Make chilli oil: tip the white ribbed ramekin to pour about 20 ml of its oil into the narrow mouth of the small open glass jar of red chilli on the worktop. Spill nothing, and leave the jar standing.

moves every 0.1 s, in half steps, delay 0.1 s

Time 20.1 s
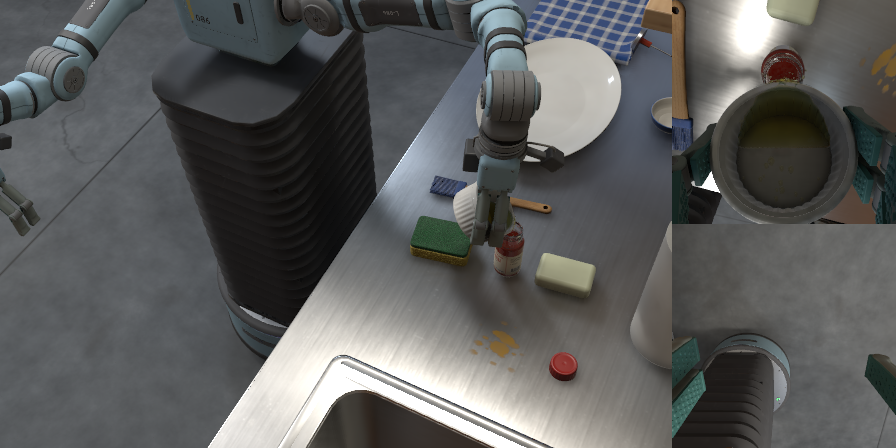C550 R323753476500600500413500549120e351715526 L535724436494600501483500401086e536674496

hold
L500496502500500496500
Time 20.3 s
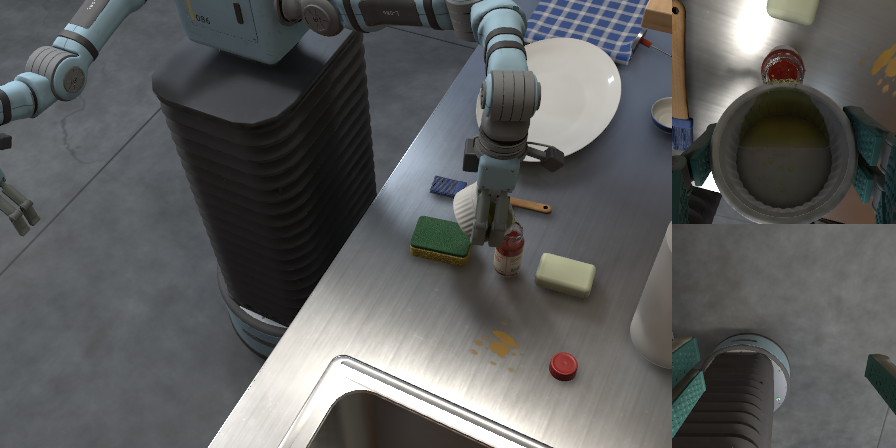C550 R323753476500600500413500549120e351715526 L535724436494600501483500401086e536674496

L498496502499500490500
L498496502497500486500
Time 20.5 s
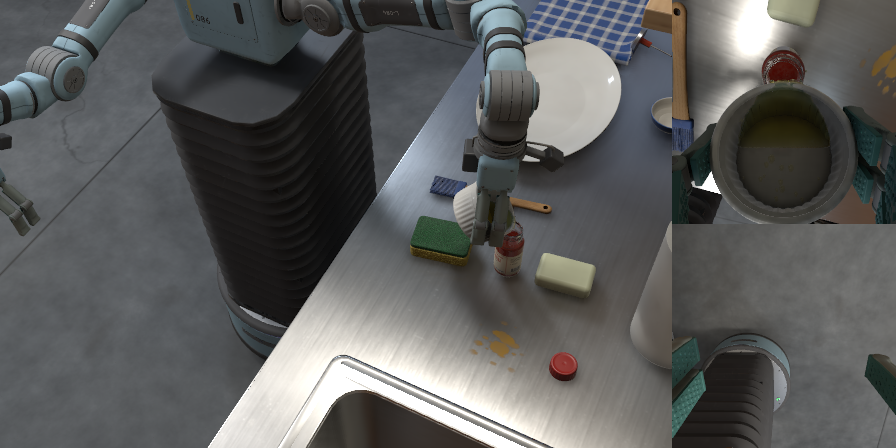C550 R323753476500600500413500549120e351715526 L535724437498600501483500401086e536674496

L496494502497500484500
L498492502497500484500
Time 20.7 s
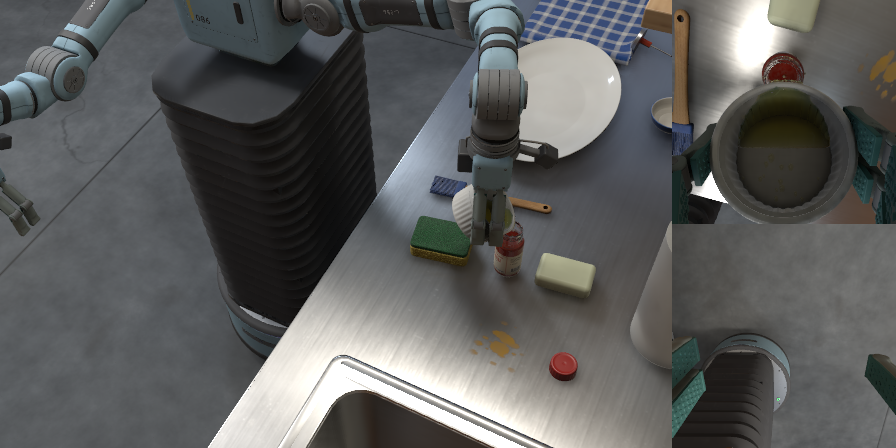C550 R323753476500600500413500549120e351715526 L535723437504600499483500401086e537674496

L498490502497500486500
L498486502497500486500
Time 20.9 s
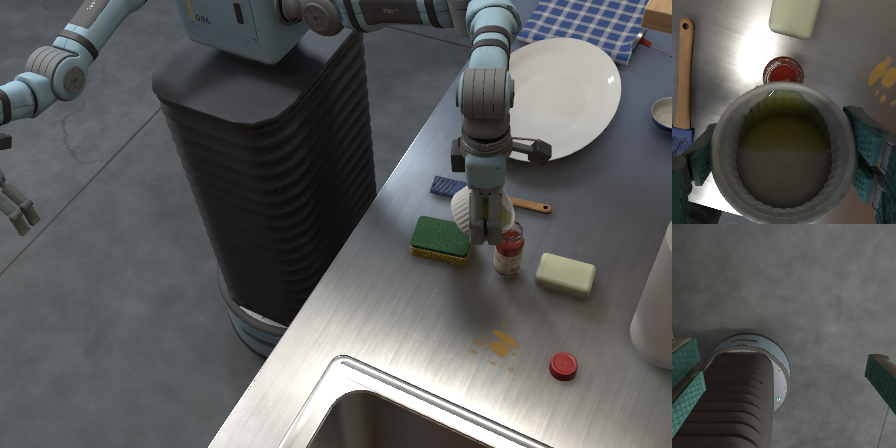C550 R323753476500600500413500549120e351715526 L535722436509600498483500401086e537674497

L496486502499500486500
L490488501499502488500
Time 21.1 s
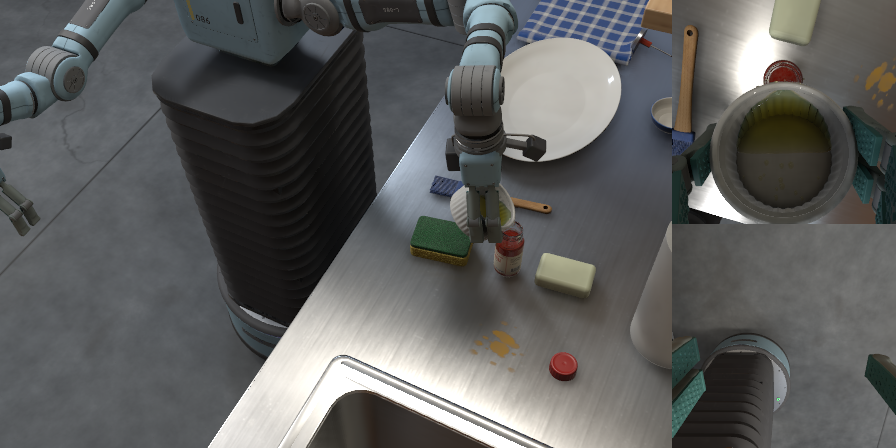C550 R324753476500600500413500549120e351715526 L535721437515599498483500401086e536672497

L482492499499504492500
L474494496497508492500
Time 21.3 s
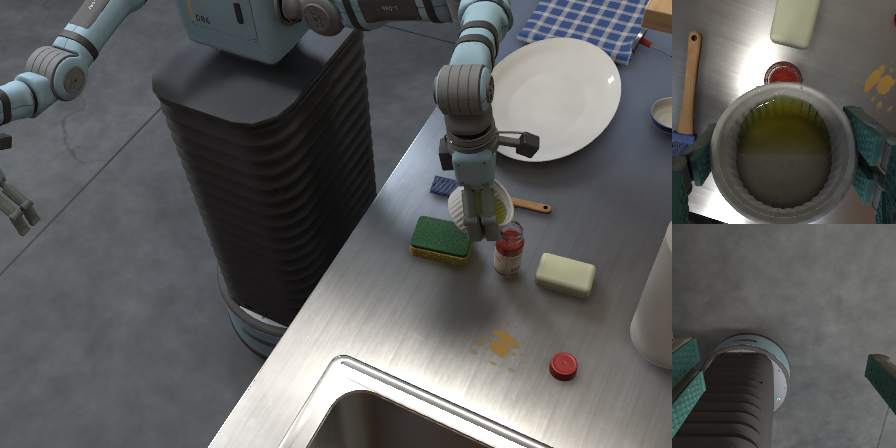C550 R323753476500600500413500549120e351715526 L533720436518598497482500402086e535670497

L468494495497512488500
L462494493495516484500
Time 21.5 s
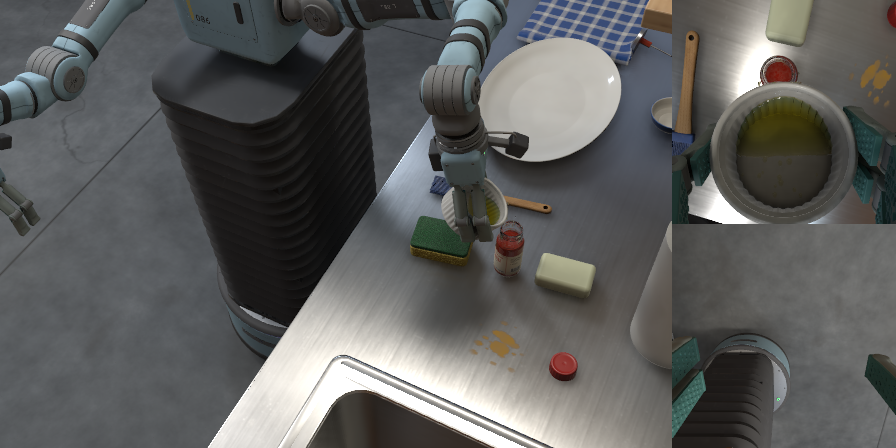C550 R324753476500600500413500549120e351715526 L530720436523597495478500402086e533667496

L461494491494518479500
L461494491492520479500
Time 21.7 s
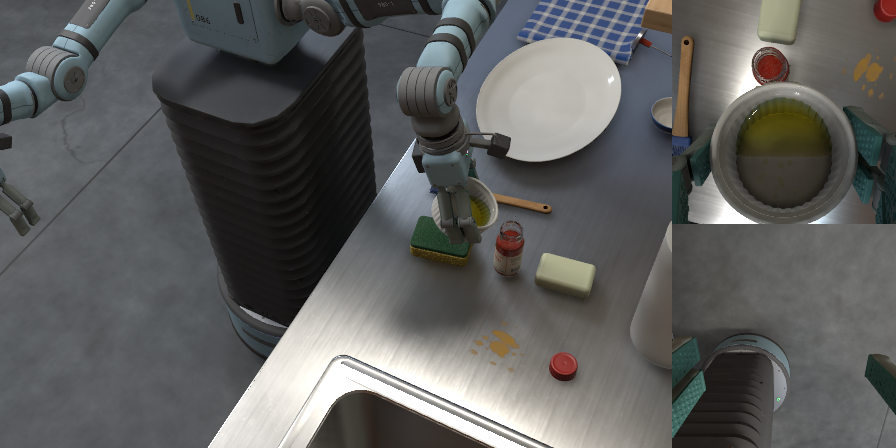C550 R323753476500600500413500549120e351715526 L526720435530595492472500404086e531663496

L461496489492522479500
L463496489492522481500
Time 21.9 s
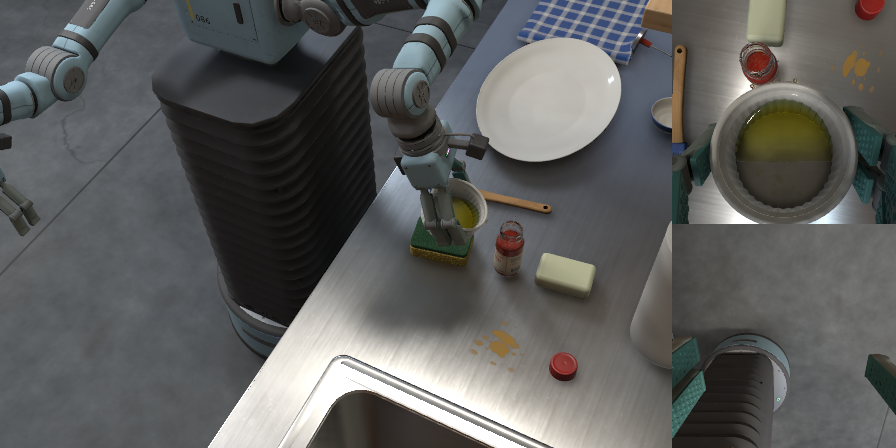C550 R323753476500600500413500549120e351715526 L522720434537592487465500406086e528660495

L463498487492522481500
L463498487490524481500
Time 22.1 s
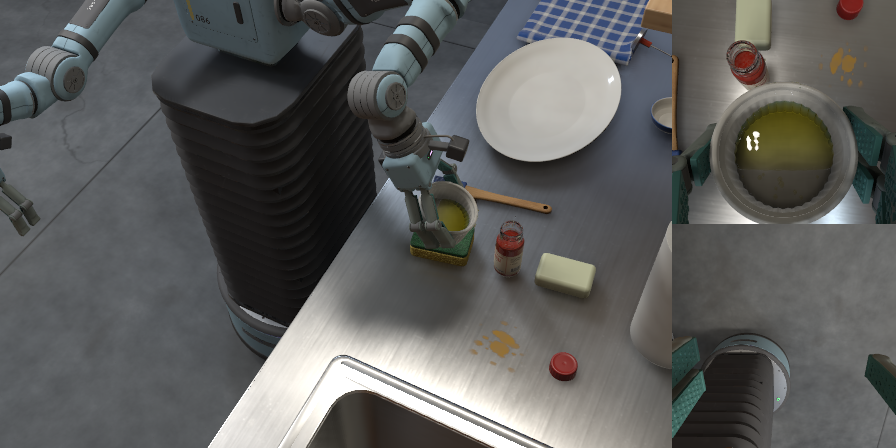C550 R323753476500600500413500549120e351715526 L518720432542589481458500409086e524656494

L465500487490526481500
L465500487487526483500
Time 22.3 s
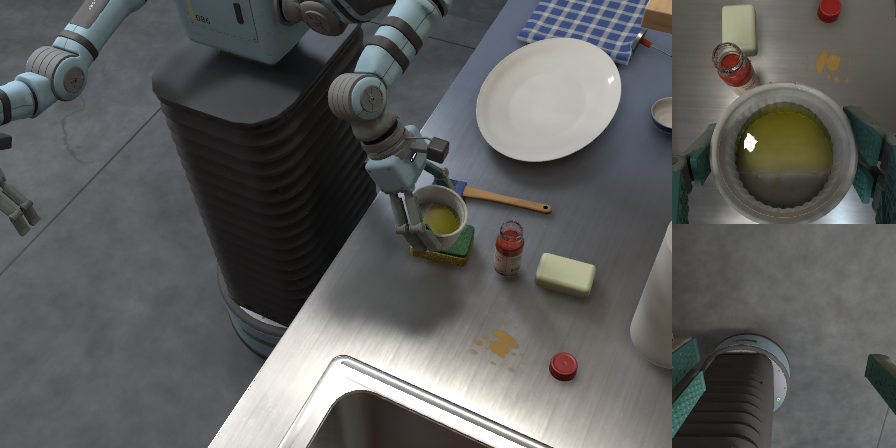C550 R323753476500600500413500549120e351715526 L515720431547585474451501413086e521653493

L465502485487526485500
L465504485489526485500
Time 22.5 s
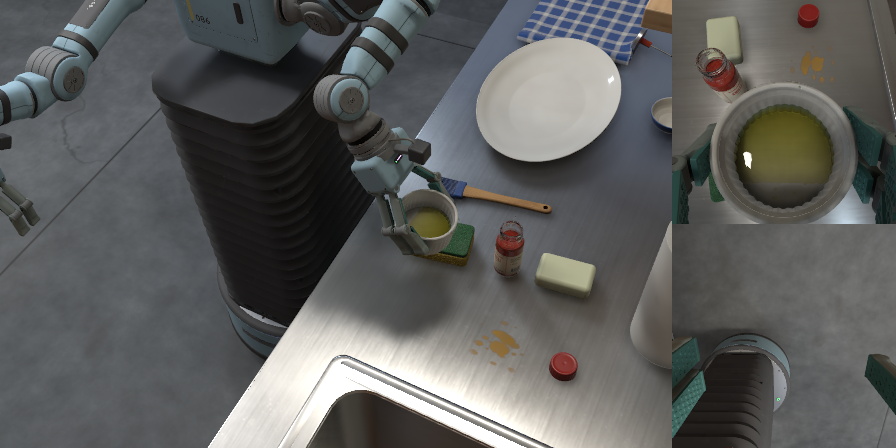C550 R323753477500600500413500549120e351715526 L511720429549580466443500418086e518651493

L465504483489528487500
L461508483489530489500
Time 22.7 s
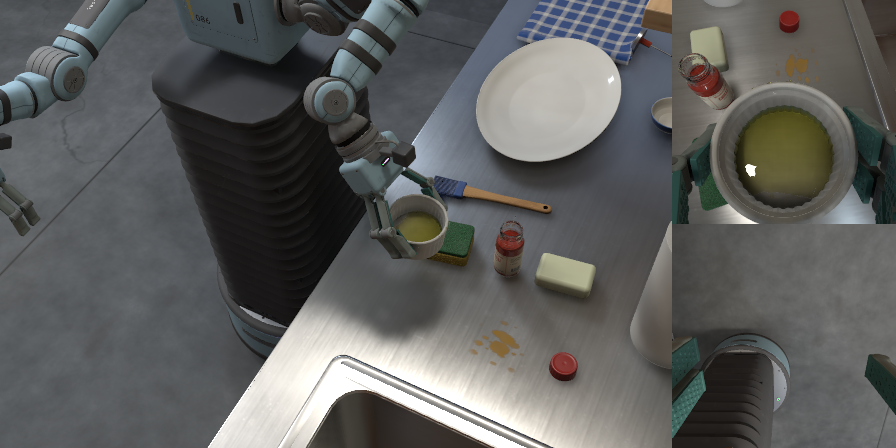C550 R323753476500600500413500549120e351715526 L508721428550576458435500424086e515650492

L461510485491530491500
L461514485493532493500
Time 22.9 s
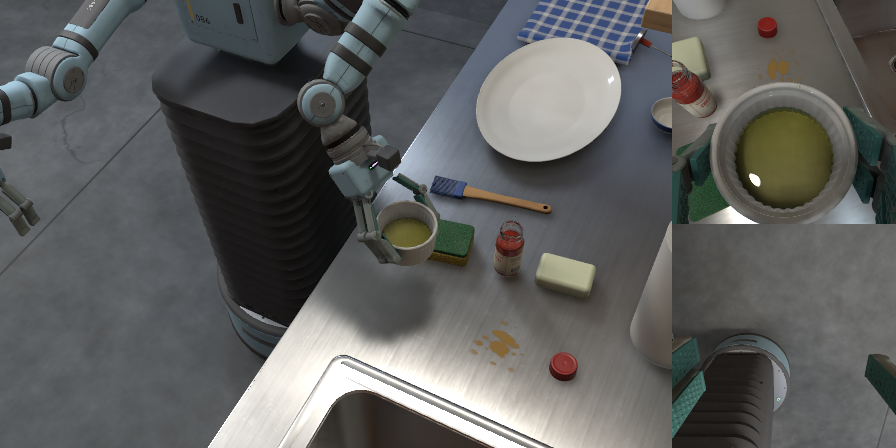C550 R323753476500600500413500549120e351715526 L504722426548573451428501431086e512649491

L459518483494534498500
L459524485498534500500
